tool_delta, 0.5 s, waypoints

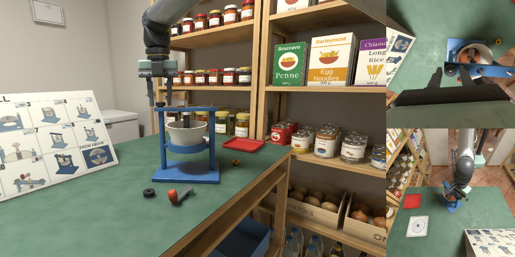R -100 60 630, 0 100 0, 100 0 6, 42. Base. Camera 292, 0 22 97, 100 2 0

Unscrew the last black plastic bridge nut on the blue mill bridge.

R500500500500500569500 B500500500
